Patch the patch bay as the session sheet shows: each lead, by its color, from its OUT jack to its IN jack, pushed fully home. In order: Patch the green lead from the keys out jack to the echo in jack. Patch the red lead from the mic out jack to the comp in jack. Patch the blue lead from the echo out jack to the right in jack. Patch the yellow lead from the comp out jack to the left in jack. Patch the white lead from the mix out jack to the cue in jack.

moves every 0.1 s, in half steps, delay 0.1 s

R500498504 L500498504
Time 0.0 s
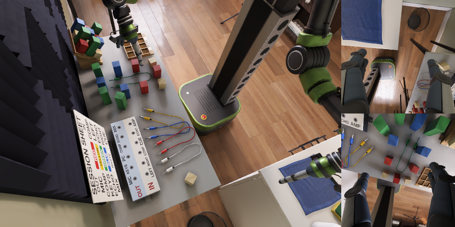C563 R472677413496600496430500571126t500425646i512574647m488574647e531623481 L637681282500600500407500463126t500575645i512426647m488426647e637630374

hold
hold
hold
R502498502
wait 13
R500500504t500501500i500499500m500499500 L498496504t500499500i500501500m500501500
R501500510498498504500t500509500i500491500m500491500 L483496519500502502500t500491500i500509500m500509500
R499498516496496508500t500512500i500488500m500488500 L464494536502502506500t500488500i500512500m500512500
R499498524493494512500t500511500i500489500m500489500 L440492562505504510500t500489500i500511500m500511500
R498498530491492517500t500510499i500490499m500490499 L423488579507504512500t500489500i500511500m500511500
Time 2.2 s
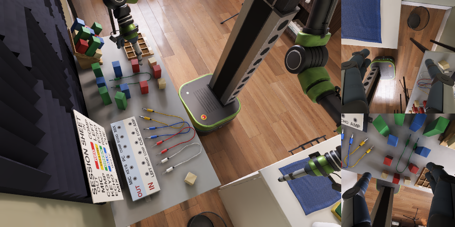C563 R472677414493600495429499570111t500435646i512563647m488563647e532624483 L633681285498600500407498464112t500565646i512436647m488436647e636633378

R500500534491490519500t500511500i500489500m500489500 L411486591507506514500t500489500i500511500m500511500
R500498536489490519500t500511500i500489500m500489500 L406486596507506516500t500489500i500511500m500511500
R500496536489490519500t500512500i500488500m500488500 L406486596507506516500t500489500i500511500m500511500
R500496536491490521500t500511497i500489496m500489496 L406486596507506516500t500489497i500511496m500511496
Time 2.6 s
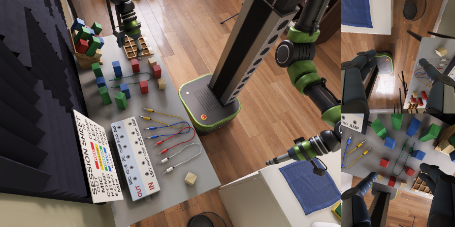C563 R471677419483598489425495566086t500448646i512551647m488551647e538630489 L618679300491599504406493466086t500552646i512449647m488449647e631638390

R500496536491490521500t500511492i500489491m500489491 L408484598509506515500t500489493i500511492m500511492
R502498536491490521500t500513485i500487485m500487485 L408484600509508515500t500488486i500513485m500513485
R502496538491490521500t500512487i500489488m500489488 L410482600509508515500t500488486i500512487m500512487
R502496538491490521500t500511491i500489492m500489492 L410482600507508516500t500489491i500511492m500511492
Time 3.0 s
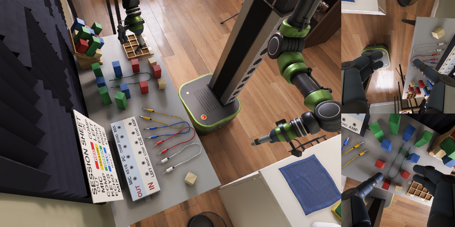C563 R471677424474595483423490563058t500462638i512536638m488536638e543633493 L605677313484598508406487469059t500539639i512463639m488463639e629640400

R502494538491492521500t500510496i500490497m500490497 L412480599507506516500t500498499i500501499m500501499
R504496536491492521500t500506499i500494499m500494499 L412480601507506516500t500489494i500507497m500507497
R504494538491492521500t500505500i500495500m500495500 L412478601507506516500t500495498i500503499m500503499
R504494538491490521500t500505500i500495500m500495500 L412478601509508515500t500488494i500509497m500509497
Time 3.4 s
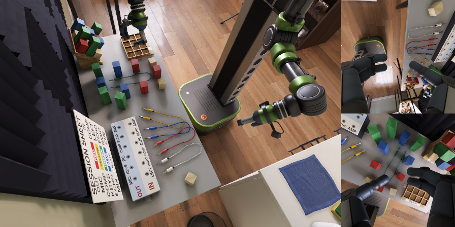C563 R471676430463590476421483559032t500475629i512524630m488524630e551637500 L587673332475596513406480472036t500526629i512473630m488473630e628642415

R504494538491490521500t500503500i500499500m500499500 L414478601509508515500t500502502i500500501m500500501
R504494536491490521500t500506497i500496498m500496498 L416478603509508515500i500498501m500498501
R504494538491492521500t500502500i500498500m500498500 L416476603507508516500
R506492538491492521500t500506497i500495498m500495498 L418476603507508518500
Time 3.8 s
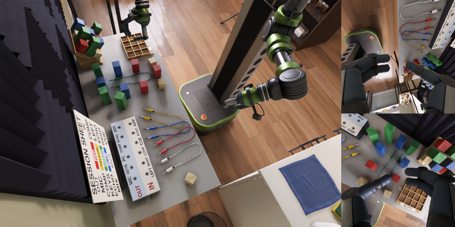C563 R471675436454583469420477556023t500480628i512520630m488520630e558640506 L573670349468593519407473475033t500526629i512475630m488475630e631642425

R506492538491492521500t500499502i500500501m500500501 L418474605509508517500
R506492538493492520500 L422474603509508517500
R508492534493492518500 L430476594509508515500
R508492530495494516500 L439478582507508516500
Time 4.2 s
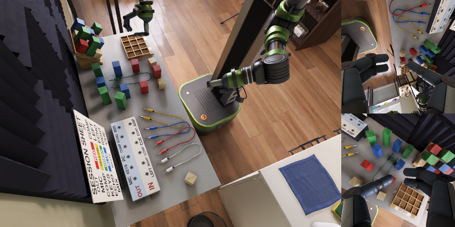C563 R472673442447576463421470553021t500480629i512519630m488519630e565641510 L559666366461589524408466479036t500527630i512474630m488474630e636641432

R505494522495496514500 L452484567507506512500
R505496518497496510500 L465486550505504510500
L480492531
hold
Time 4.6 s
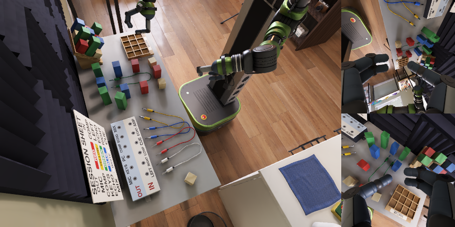C563 R473672445442571460422465552022t500480630i512519630m488519630e569642513 L551663377457586529410461480036t500527630i512474630m488474630e639640434

R502498502500500502500
hold
hold
hold
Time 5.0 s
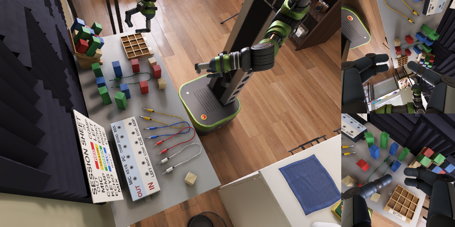C563 R473672446441570460422465552022t500480630i512519630m488519630e569642513 L550663378456585529410460480036t500527630i512474630m488474630e640640434

hold
hold
R502498502 L504498502
hold
hold
L502498502
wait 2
B502502499
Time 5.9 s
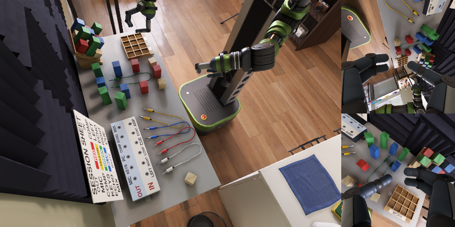C563 R473672446442570460422465552022t500480630i512519630m488519630e569642513 L550663378456585529410460480036t500527630i512474630m488474630e640640434

B509509496
B519518493
B529527489
B537534486
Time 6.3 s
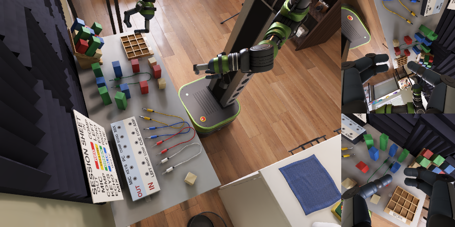C563 R471672443441570460423465553022t500480630i512519630m488519630e568642508 L547662374456585529410460482036t500527630i512474630m488474630e638640429

B543539484
R498502494 B546542483
B546542483
B543539483
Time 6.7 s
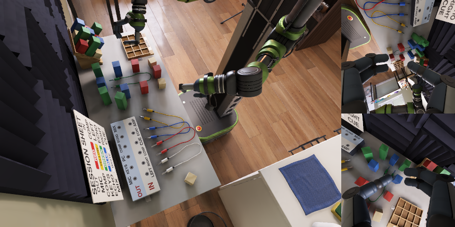C563 R458672422439570464426465557022t500480630i512519630m488519630e559642483 L531663349458585532409460486036t500527630i512474630m488474630e624640399

B538535485
B531529488
B523521491
B513511495
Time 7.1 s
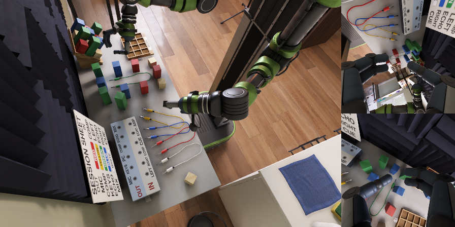C563 R450672410438570466428465559022t500480630i512519630m488519630e554642467 L520663334459585534409460490036t500527630i512474630m488474630e615640382

hold
hold
hold
hold
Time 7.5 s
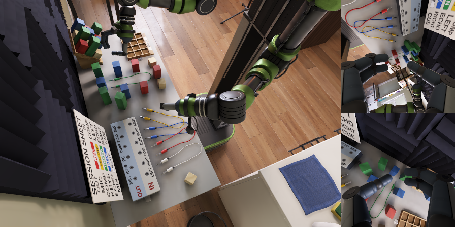C563 R450672411437570466428465560022t500480630i512519630m488519630e553642466 L520662335459585534409460490036t500527630i512474630m488474630e615640381

hold
hold
hold
hold
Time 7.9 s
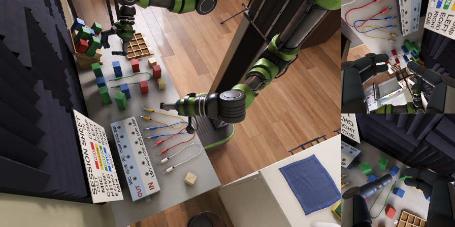C563 R450672410437570466428465560022t500480630i512519630m488519630e553642466 L519663334460585534409460490036t500527630i512474630m488474630e614640380

hold
hold
hold
hold
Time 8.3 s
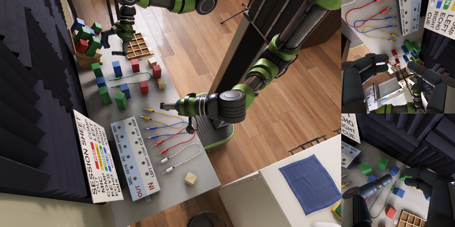C563 R450672410437570466428465560022t500480630i512519630m488519630e553642466 L519662335459585534409460490036t500527630i512474630m488474630e614640380

hold
R502502500 L502502500
R502510502e500512500 L502510502e500510500
R504522502e500526500 L504524502e500526500
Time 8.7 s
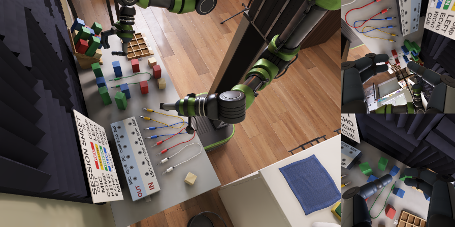C563 R450673410437570466428465560022t500480630i512519630m488519630e553642466 L519663334459585534409460490036t500527630i512474630m488474630e614641380

R502540502e500542500 L502540502e500542500
R502554500e500550500 L502554502e500550500
R502564500e500554500 L502564500e500554500
R502564500e500556500 L502564500e500554502
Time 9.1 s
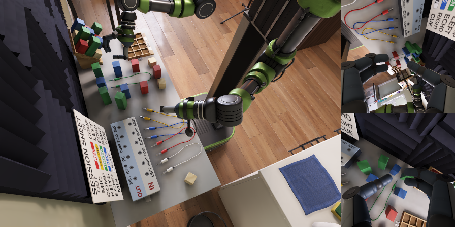C563 R450681410437570466428465560022t500480630i512519630m488519630e553650466 L519671334460585534409460490036t500527630i512474630m488474630e614648380

R502560502e500556500 L502560500e500554500
R502554502e500554500 L502554502e500554500
R502550502e498554500 L502550502e500554500
R502548502e498554500 L502548502e500554498
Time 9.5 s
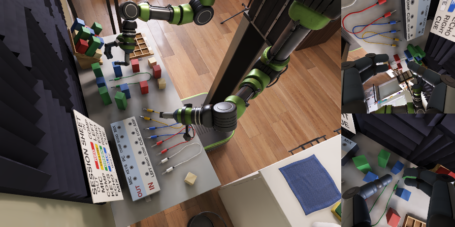C563 R450690410437570466428465560022t500480630i512519630m488519630e553656466 L519680334459585534409460490036t500527630i512474630m488474630e614655380

R502552500e498554500 L502552500e500554498
R502552500e498554500 L502552500e500554498
R502552500e498554500 L502554500e500554500
R502552502e500554500 L502552502e500554500
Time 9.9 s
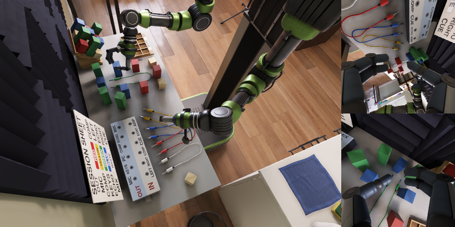C563 R450700410437570466428465560022t500480630i512519630m488519630e553668466 L519690334459585534409460490036t500527630i512474630m488474630e614666380

R502552502e498554500 L502552502e500554500
R502548502e498554500 L502548502e500554498
R502538500e496554498 L502538500e498554496
R500524500e496538498 L500524500e498540496
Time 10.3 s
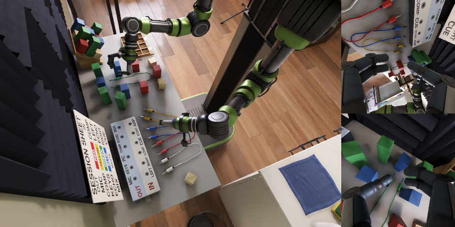C563 R450708410437570466428465560022t500480630i512519630m488519630e553677466 L519698334459585534409460490036t500527630i512474630m488474630e614675380

hold
hold
hold
R502504502
R502518502
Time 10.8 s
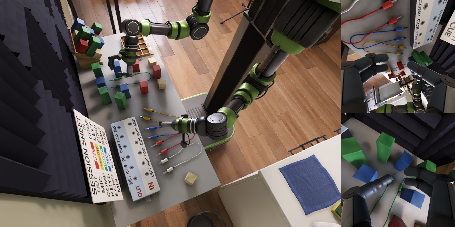C563 R450709410437570466428465560022t500480630i512519630m488519630e553679466 L519700334459585534409460490036t500527630i512474630m488474630e614678380

R500536504
R500554504
R500568504
R500574502
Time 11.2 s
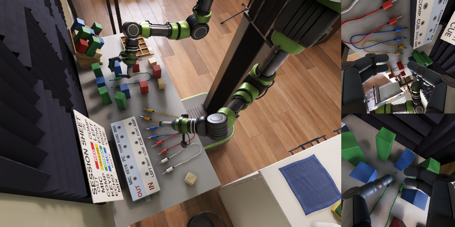C563 R450716410437570466428465560022t500480630i512519630m488519630e554679466 L519700334459585534409460490036t500527630i512474630m488474630e614678380

R502576502
R502568502
R502556502
R502542502
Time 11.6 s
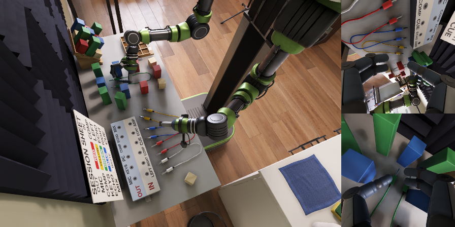C563 R449728410437570466428465560022t500480630i512519630m488519630e554679466 L519700334459585534409460490036t500527630i512474630m488474630e614678380

R502530502
R502518500
hold
R502502500
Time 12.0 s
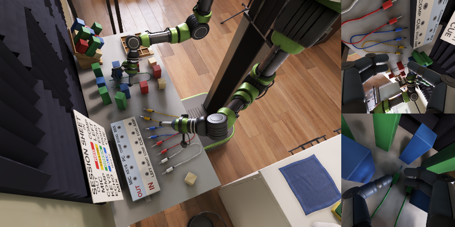C563 R450733411437570466428465560022t500480630i512519630m488519630e554679466 L519700334459585534409460490036t500527630i512474630m488474630e614678380

hold
hold
R500508502
R500520502
R500528500
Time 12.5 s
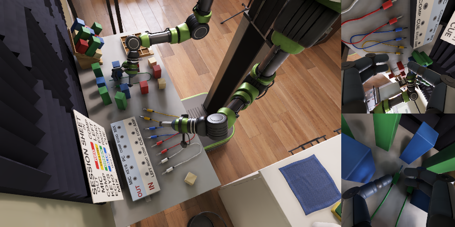C563 R450734411437570466428465560022t500480630i512519630m488519630e553679466 L519700334459585534409460490036t500527630i512474630m488474630e614678380

R500532500
R500528500
R502522500
hold
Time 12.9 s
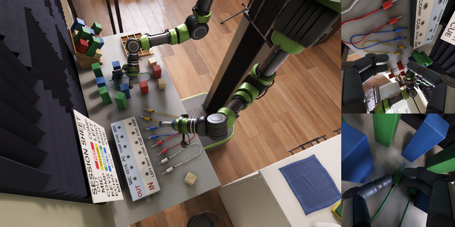C563 R449739410437570466428465560022t500480630i512519630m488519630e552679466 L519700334459585534409460490036t500527630i512474630m488474630e614678380

R502506500
hold
hold
hold
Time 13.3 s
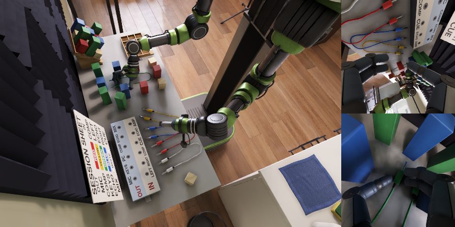C563 R449740410437570466428465560022t500480630i512519630m488519630e552679466 L519700334459585534409460490036t500527630i512474630m488474630e614678380

hold
R502500502
R502502502
R502504502
R502506500
R500508500
R500508500
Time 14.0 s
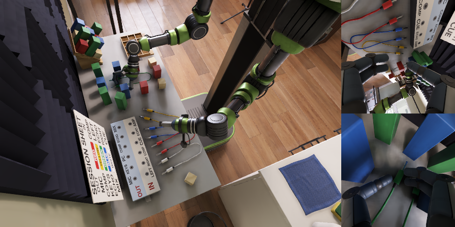C563 R449741410437570466428465560022t500480630i512519630m488519630e552679466 L519700334459585534409460490036t500527630i512474630m488474630e614678380

R502508502
R502498500
R502498502t500499500
hold
